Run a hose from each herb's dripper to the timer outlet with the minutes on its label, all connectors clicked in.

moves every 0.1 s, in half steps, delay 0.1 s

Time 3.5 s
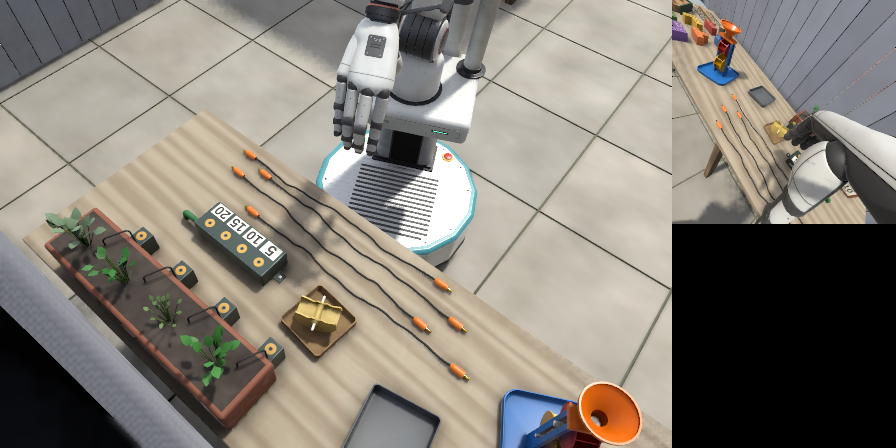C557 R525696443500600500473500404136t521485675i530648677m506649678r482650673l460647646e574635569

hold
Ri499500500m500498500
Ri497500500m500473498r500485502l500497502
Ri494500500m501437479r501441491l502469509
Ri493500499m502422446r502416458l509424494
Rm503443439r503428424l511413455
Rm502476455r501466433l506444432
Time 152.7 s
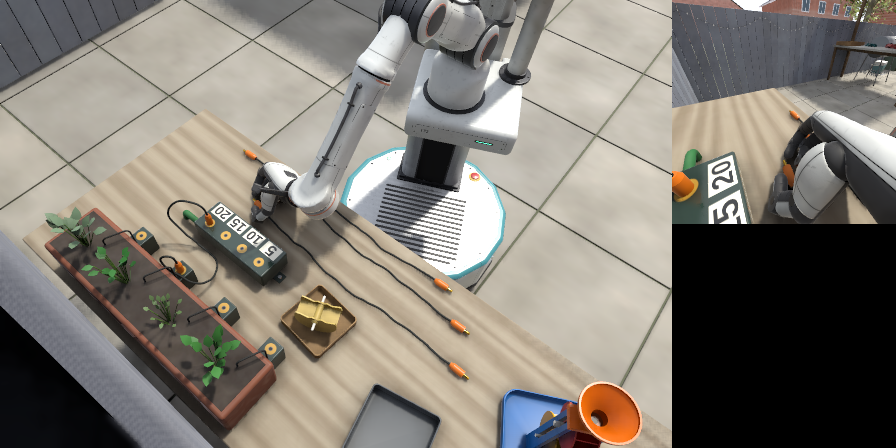C557 R453774444447584499497500600017t524540654i524594656m509562605r486557593l470555584e540649468

R517498507500536500500
R517500507500536500500
R514500506500534500500
R514498506500534500500
R514498504500534500500
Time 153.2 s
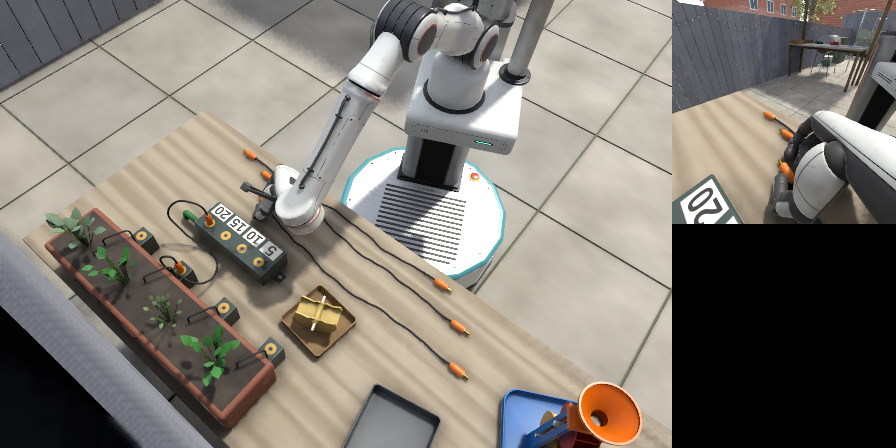C557 R458774447450585518534500594017t524540654i524594656m509562605r486557593l470555584e536658463

R511500503500530500500
R511500501500530500500
R508500500500528500500
R506500498500524500500
R501500498500520500500
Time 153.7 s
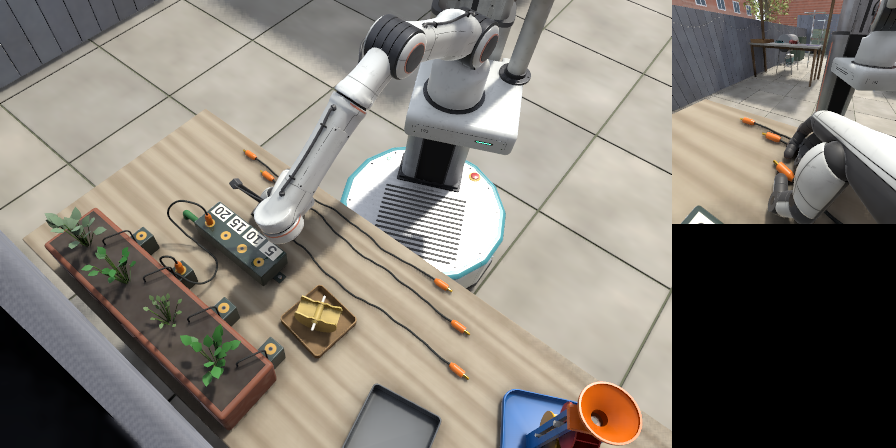C557 R461774447457585531558500581017t524539654i524593656m509562605r486557593l470555584e532667461

R499498496498518501500
R498498494
R497498497500502500500
R499498498
hold
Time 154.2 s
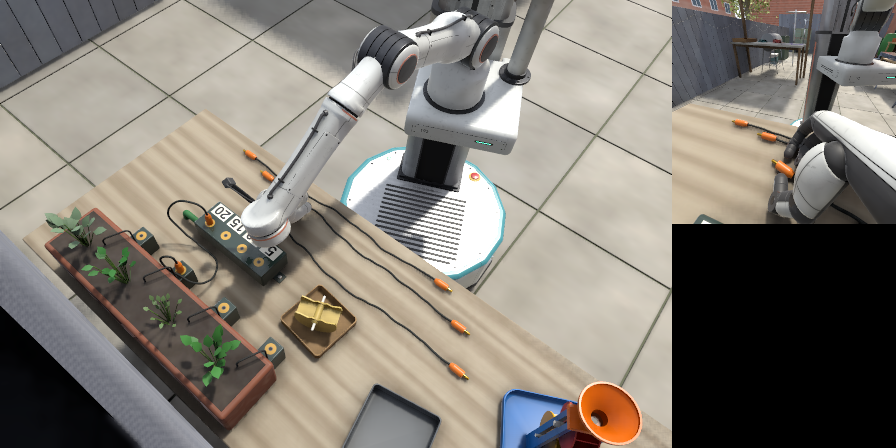C557 R460774446460585535565500576017t524540654i524593656m509562605r486557593l470555584e530671461

hold
R501498498500508500500
R500498494500520500500
R500500492500528500500
R501500491500532500500
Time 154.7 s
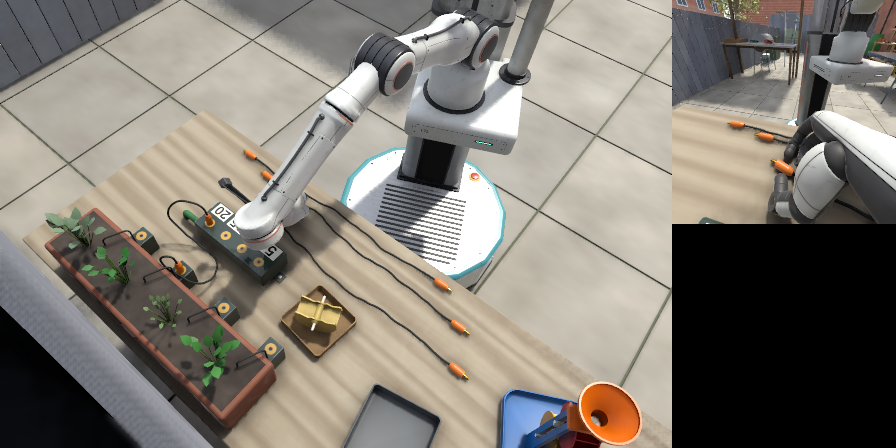C557 R461774444465585540574499567017t524540654i524593656m509562605r486557593l470555584e527677460

R500502492499526502500
R501506496
R502508501500502500500
R502498501500500500500
Rt500501500
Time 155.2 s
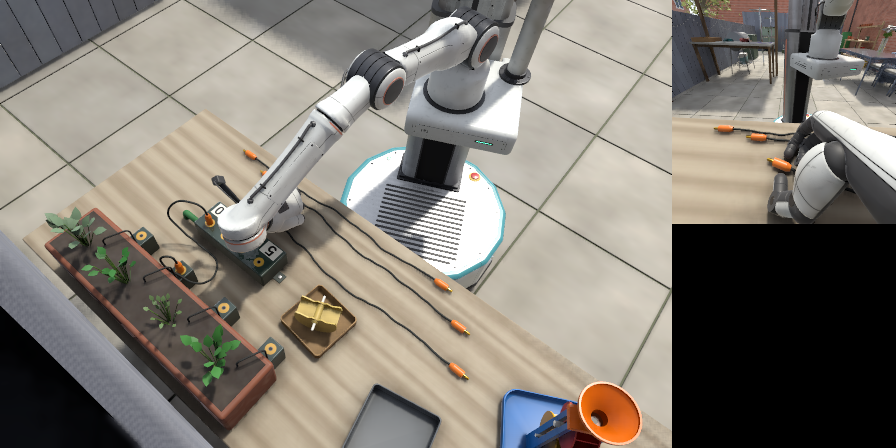C557 R461775443469585543581500558017t525539654i525593656m509562605r486557593l470555584e524684460

R501498502
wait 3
Rt500503500i500497500
R501500502t500504500i501496500
Rt500504500i501495500
R502500501t500503500i501496500
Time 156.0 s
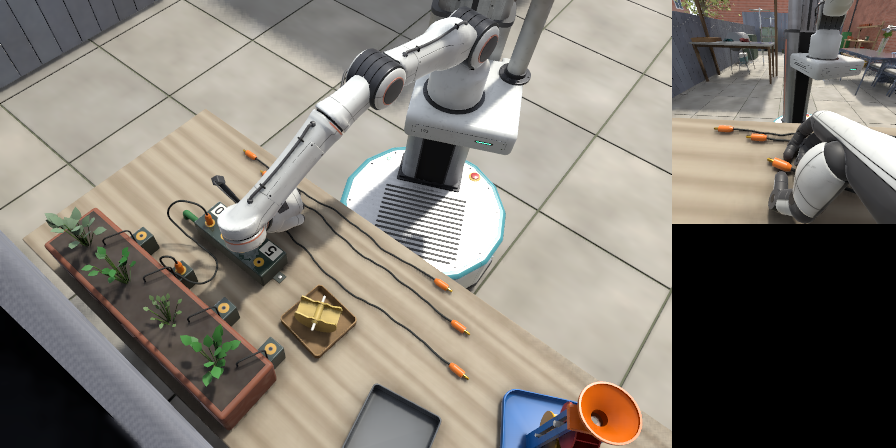C557 R461775443469585543581500558011t525543654i525590656m509562605r486557593l470555584e524684460

R502500501i500496500
Rt500502500i500496500
Rt500503500i500496500
Rt499503500i500496500
R501502502t499504500i500496500
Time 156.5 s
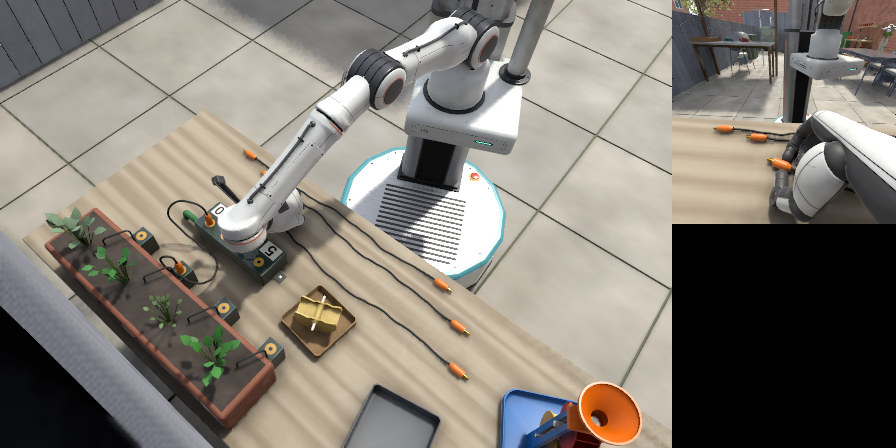C557 R461775443469585543581500558005t525547654i525584656m509562605r486557593l470555584e524684460

Ri500496500
Rt499504500i500499500
R503500503t500504498i501496498m500500499r500501499l500500499
R503496503t501510496i502490495m500500495r500500496l500500496
R502490501t502514493i503485492l501501496
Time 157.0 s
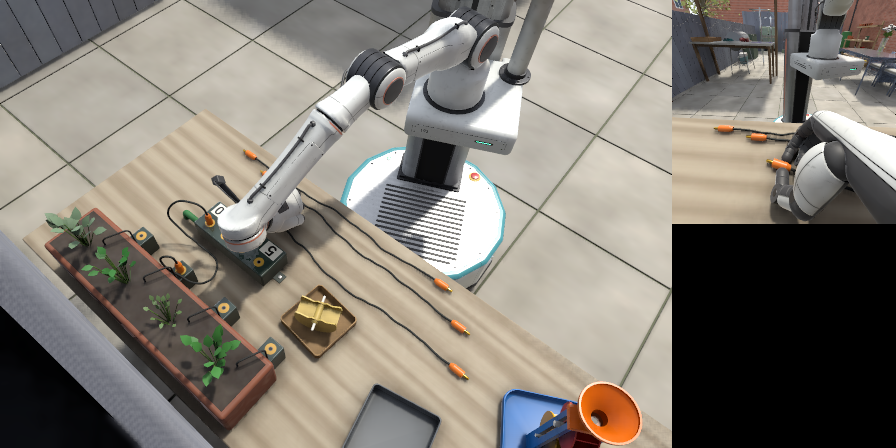C557 R461775443469585543581500558001t525550654i526582656m509562603r486557592l470556583e525684460

R501482502t501509496i502490495m500500495r500500496l501501496
R502476501t501506498i501493498m500500496r500500496l501501496
R502474501i501494498m500500496r500500496
R502476501m500500496r500501496l500501497
R501482502m500500496r500501496l500501497
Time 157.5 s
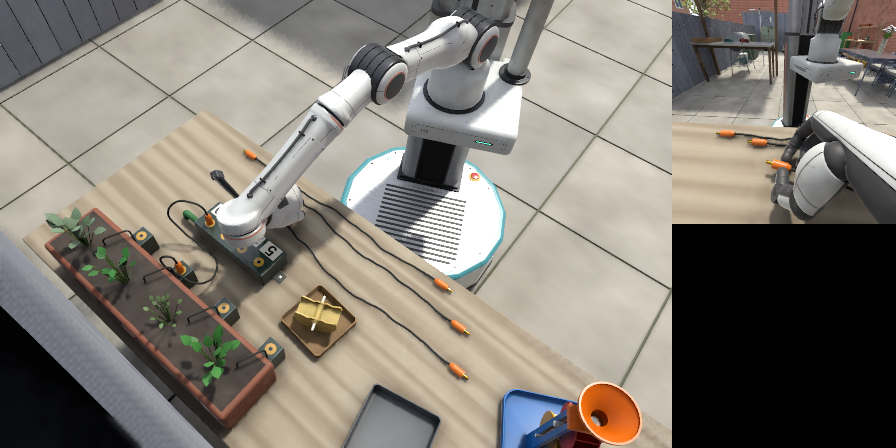C557 R461770443469585543581500558000t525550654i526581657m509562597r486557586l470557578e525681460

R501488502m500500496r500501496l500501497
Rm500500496r499501496l500501497
hold
Rm500501497r499502498l500501498
hold
R504496499t501508497i501492496m500502499r500502499
R508484491496502499500t502511495i502489494r500502499
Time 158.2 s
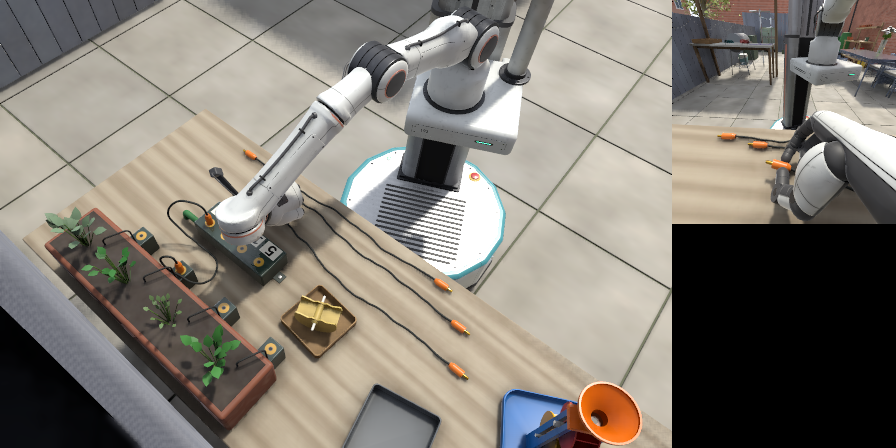C557 R461768443469585543581500558001t525550654i526581657m509563589r486559580l469559573e525680461

R512470484491504499500
R514462479480508496500t502514494i502486493
R516462478471512494500t502512495i502488494m500500499
R513462481467514494500t502514494i502487493
R511466482467514494500t502516493i503485492
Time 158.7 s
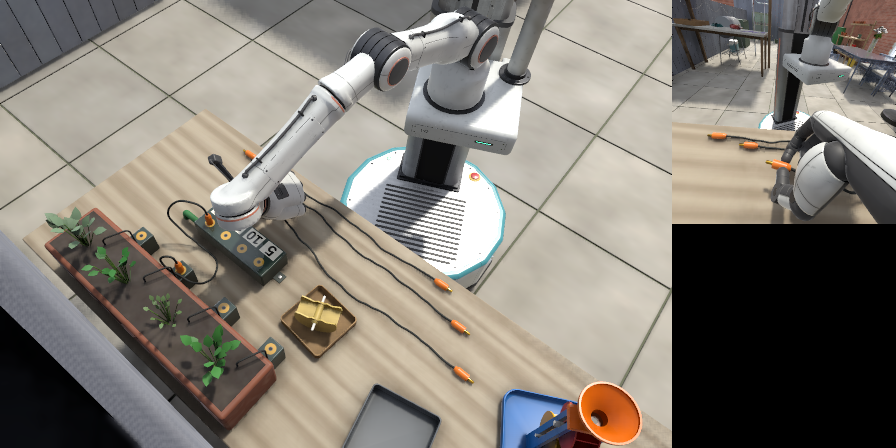C557 R464760437474592531585507552001t525550654i526580656m509564589r486561580l469559572e526669465

R509470483467514494500t503519491i503482489
R510472484467514494500t503521490i504480488
R508474485465514494500t504523488i504478486
R505476484464514492500t504526486i501476484
R505480484466514492500
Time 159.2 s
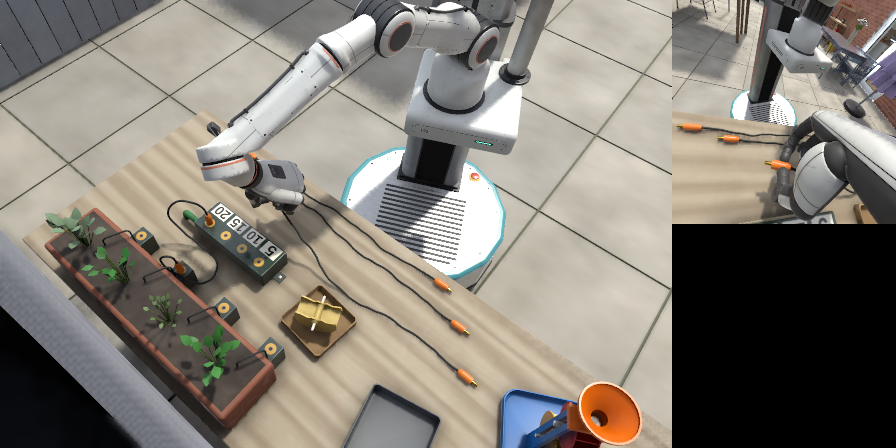C557 R467754431482598504592515536000t524551654i526580656m509564589r486561580l469559572e527656474

R505482484467514494500t505526486
R504482484465514494500
R503484482465514494500
R501486483465514494500
R501488483467514494500
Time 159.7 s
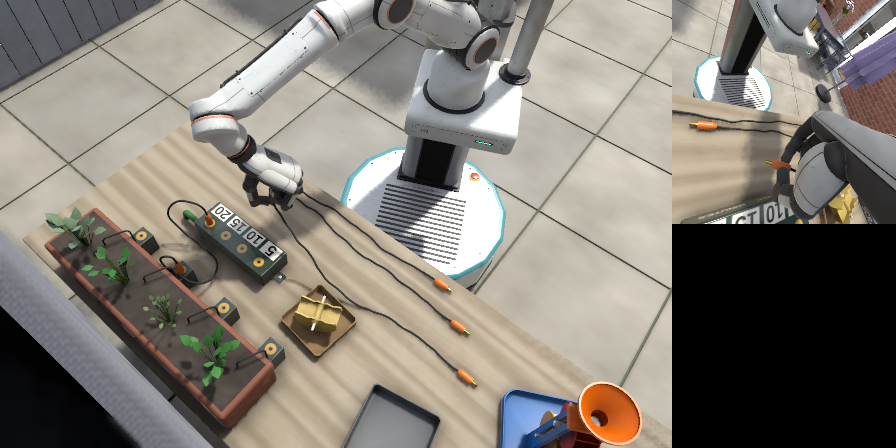C557 R468749424487596476597517517000t524551654i526580656m509564589r486561580l469559572e527648483

R500488481465514494500
R500490481465514494500
R500494479465514494500
R498496480465514494500
R497496478465512494500
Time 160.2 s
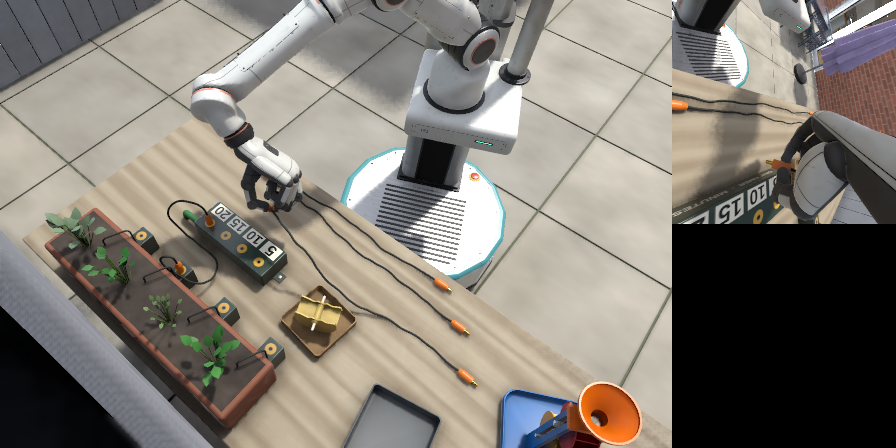C557 R467747416487585449599514498000t524551654i526580656m509564589r486561580l469559572e527645490

R497498476465512496500
R496500474465514496500
R496500472465514494500
R494504468467514494500
R493506462467514495500
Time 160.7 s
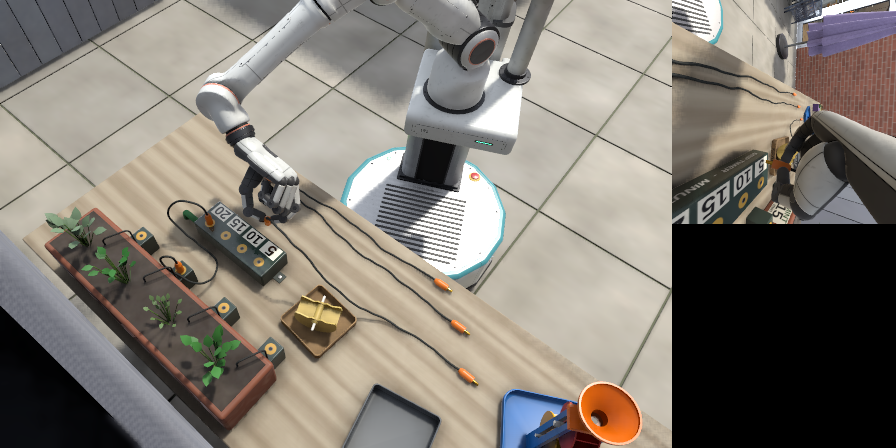C557 R466745408484568429598506484000t524551654i526580656m509564589r486561580l469559572e525645493

R489512449470512497500
R486518441476510497500
R487520452485506498500
R493516469
R495510485
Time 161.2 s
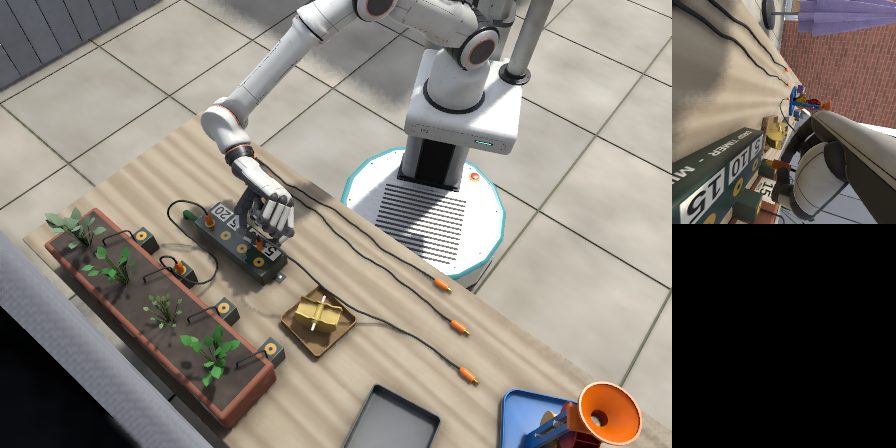C557 R461748395479552417596497473000t524551654i526580656m509564589r486561580l469559572e520653490

R500508492t506524487i505478486
R501504498t505520490i504481489m500500499r499501498l500501499
Rt504516492i503485492m500501497r499501497l500501498
R502498501t503512495i502489495m500501498r500502498
Rr500501499
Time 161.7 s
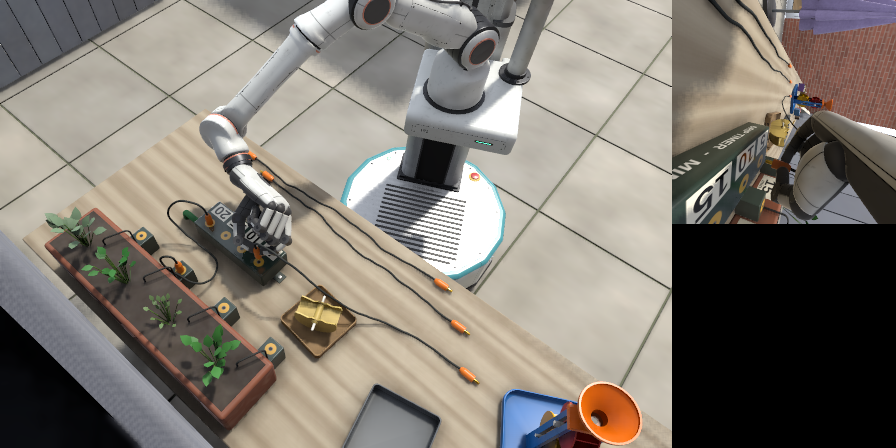C557 R460751392478551417596497473000t525551654i526580656m509564588r485561578l468560571e518656489

Ri502489494m500499502r500500501l501500501
hold
hold
hold
hold
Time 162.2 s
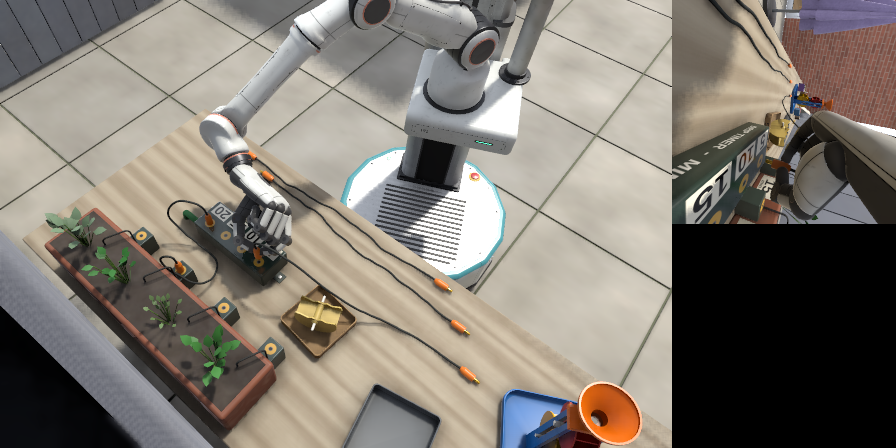C557 R460751392478551417596497473000t526551654i526580657m509564588r486562579l468560571e519656489

hold
R502498501
R502504499499500504500
R502510499498500507500
R502508499498500507500
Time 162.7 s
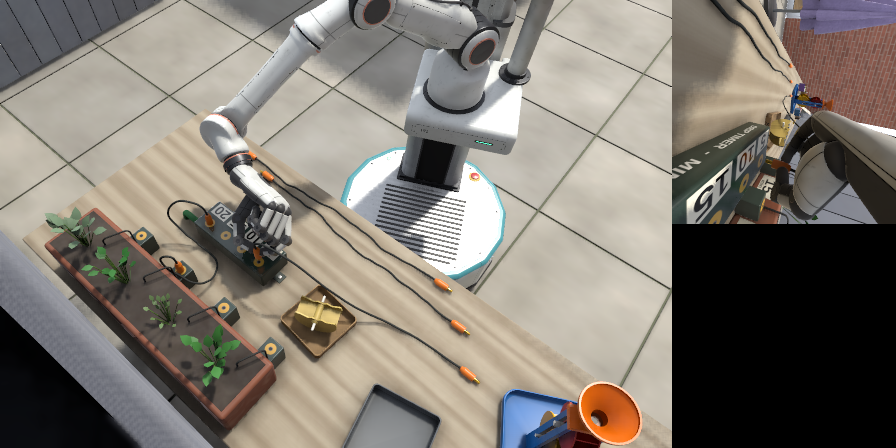C557 R460752392477550417596499473000t526551654i526580657m509564588r486562579l468560571e519656488

R501502502
hold
hold
hold
R502498501
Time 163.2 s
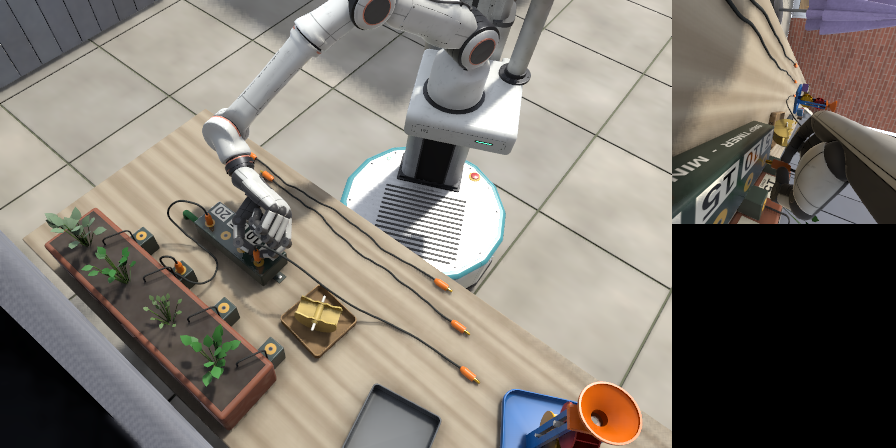C557 R460753392476549416596501473000t526551654i526580657m509564588r486562579l468560571e519656488

R502500501
R503502503
R502502501
R502502501
R502502501
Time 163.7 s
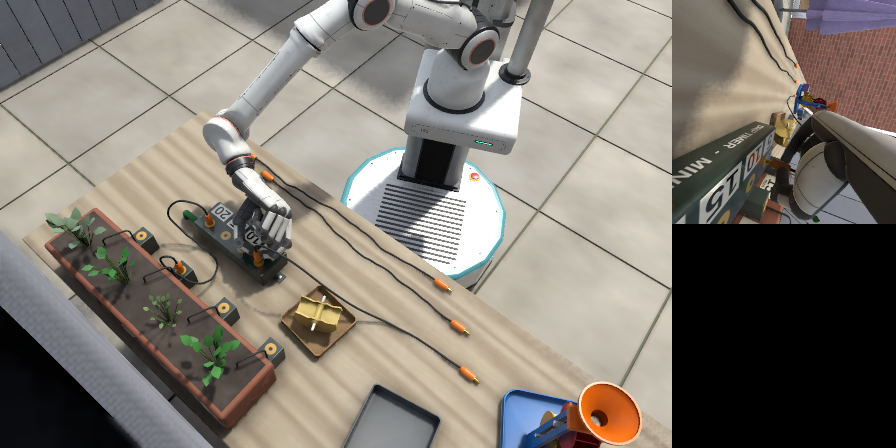C557 R460754392476549416596501473000t526551654i526580657m509564588r486562579l468560571e518656488

hold
R502502501
R502504501
R502506501t502513494i502487493m500500501l501499501
R502508501t503516493i503484491
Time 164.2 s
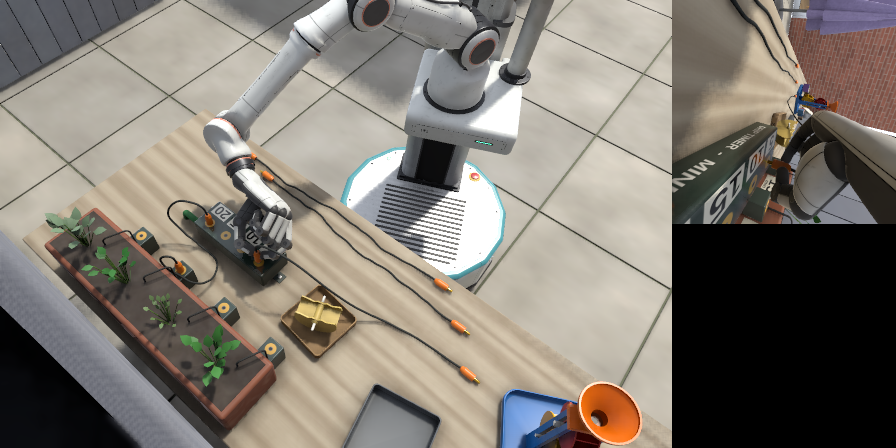C557 R460754392476549416596501473000t525551654i526580657m509564588r486562579l469560571e518657488

R502510501t504518491i504482489
R502496501t504522489i504479487
Ri505479487
Rt504523489i505478487
R501494502
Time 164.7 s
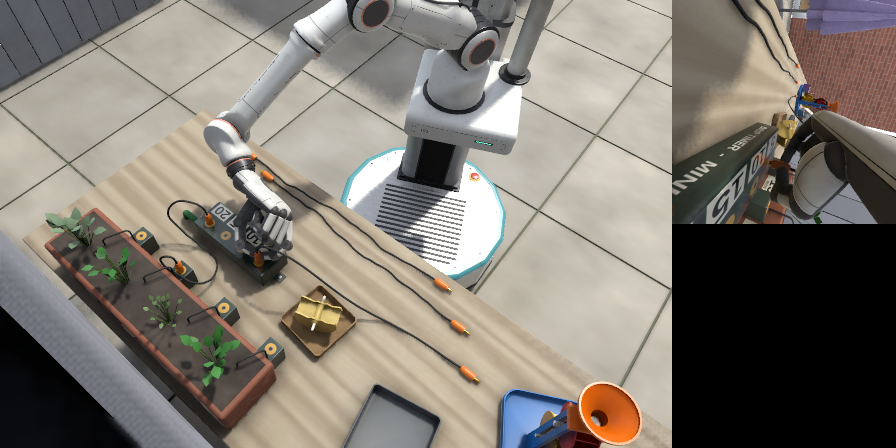C557 R460755392476550416596501473000t526551654i526580657m509564589r486562579l469559572e518657488

hold
hold
R502502501t503525486i505476484
R502508501t504526485i506475483
R504514501t504525487i505476485
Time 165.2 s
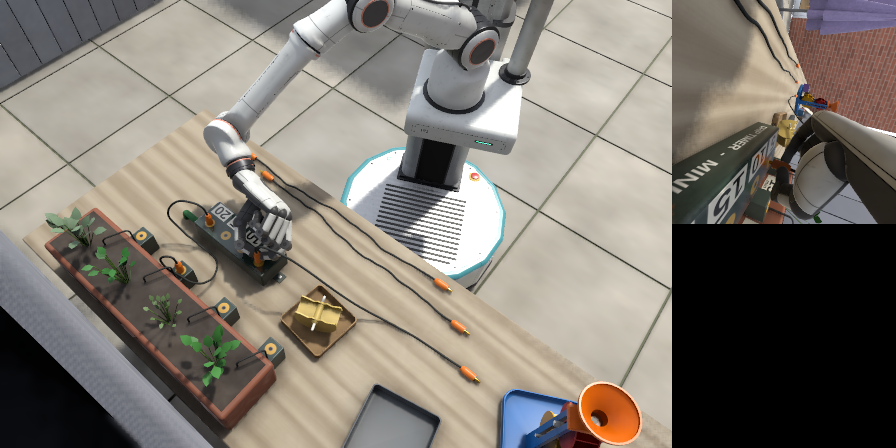C557 R460755392476549416596501473000t525551654i526580657m509564589r486562579l469559572e518657488

R504518501i505476484
R504522501t505526486i506475483
R504528501
R504532501
R504532501t504526486i505475484
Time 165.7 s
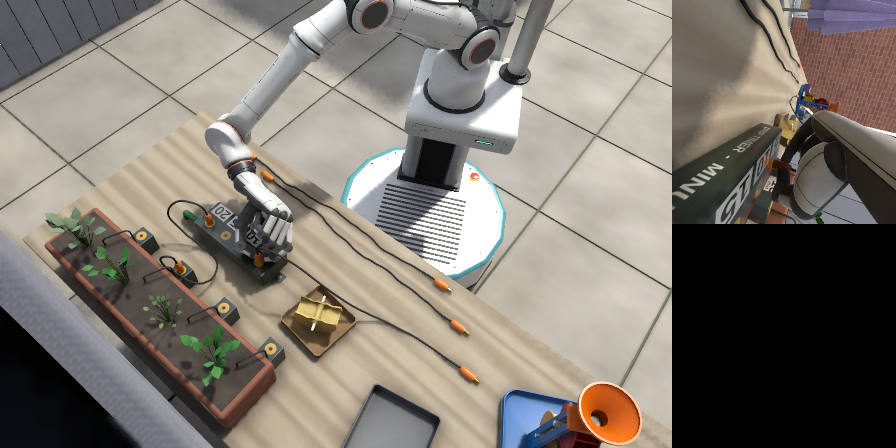C557 R460757392476549416596501473000t524551654i526580656m509564589r486562579l469559572e517659488

R506528500
hold
hold
hold
R504518501
